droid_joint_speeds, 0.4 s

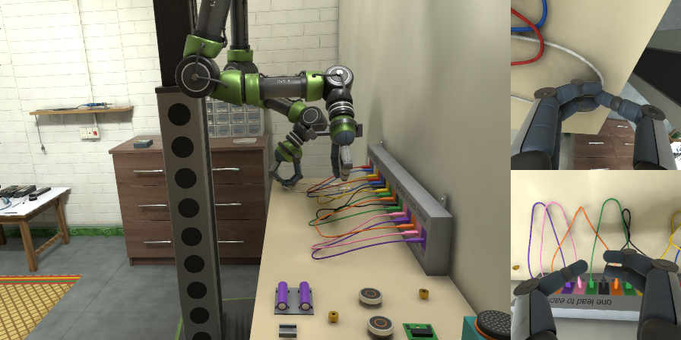R joints 3 -26 116 -44 -90 -89, 290 -319 933, 1 -7 -100, 8 99 -7, 20, tips 0 -19 130, 12 18 130, -12 18 131. L joints -44 -11 82 36 -104 49, 183 18 813, -14 0 -99, -98 -11 14, 0, tips 0 7 128, 12 -1 130, -12 -1 130. Torso joints 801. Base. Camera 52 -1228 1225, 3 96 -27, 100 -4 -5

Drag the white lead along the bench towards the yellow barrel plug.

[0.00, 0.00, 0.00, 0.00, 0.00, 0.00, 0.84, 0.000, 0.000, 0.000, 0.000, 0.000, 0.000, 0.000, 0.000, 0.000, 0.32, -0.15, 0.22, 0.41, -0.03, 0.49, 1.00, 0.000, 0.000, 0.000, 0.000, 0.000, 0.000, 0.000, 0.000, 0.000, 0.000, 0.000, 0.000, 0.000]
